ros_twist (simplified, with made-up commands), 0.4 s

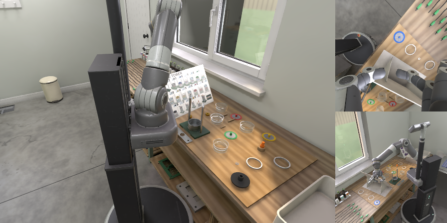R 141 583 295, 0 -1 -100, 49 87 -1, 24, tips 0 -25 158, 30 122 160, 0 22 160, -30 120 161. Base. Camera 26 -730 780, 12 84 -53, 99 -14 0

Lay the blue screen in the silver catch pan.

twist: {linear: {x: -0.094, y: 0.157, z: -0.203}, angular: {x: 0.00, y: 0.01, z: 0.11}}
gripper: {position: 0.025}
thumb: {thumb_x: 0.000, thumb_y: 0.000, thumb_z: 0.000}
index: {index_x: 0.000, index_y: -0.003, index_z: 0.001}
middle: {middle_x: 0.000, middle_y: 0.000, middle_z: 0.000}
ring: {ring_x: 0.000, ring_y: -0.005, ring_z: 0.004}
cmd_vel: {linear: {x: 0.000, y: 0.000}, angular: {z: 0.000}}
